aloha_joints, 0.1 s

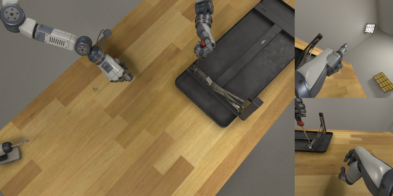R joints 79 1 -107 75 -129 24 -94, 449 224 101, -19 52 -83, 90 44 7, 9, tips 18 30 106, 18 64 108, 6 43 74, -10 40 66, -22 39 59. L joints 19 96 -58 82 65 44 118, 471 465 264, 69 -72 -2, -72 -69 -2, 0, tips 66 -95 80, 22 -36 65, 5 -33 66, -12 -32 66, -28 -38 70. Torso joints 690. Camera 956 315 1205, -33 -2 -94, 4 100 -3
[0.327, 1.680, -1.012, 1.435, 1.135, 0.771, 2.061, 0.00, 0.066, -0.095, 0.080, 0.022, -0.036, 0.065, 0.005, -0.033, 0.066, -0.012, -0.032, 0.066, -0.028, -0.038, 0.070, 1.381, 0.012, -1.861, 1.309, -2.259, 0.426, -1.643, 0.09, 0.018, 0.030, 0.106, 0.018, 0.064, 0.108, 0.006, 0.043, 0.074, -0.010, 0.040, 0.066, -0.022, 0.039, 0.059, 0.690]

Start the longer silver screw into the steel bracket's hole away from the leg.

[0.338, 1.699, -1.030, 1.485, 1.243, 0.732, 1.967, 0.00, 0.064, -0.096, 0.080, 0.022, -0.039, 0.059, 0.005, -0.037, 0.059, -0.011, -0.033, 0.062, -0.028, -0.038, 0.069, 1.381, 0.012, -1.861, 1.309, -2.258, 0.426, -1.643, 0.10, 0.018, 0.029, 0.107, 0.018, 0.064, 0.108, 0.006, 0.043, 0.073, -0.010, 0.040, 0.066, -0.021, 0.040, 0.059, 0.690]
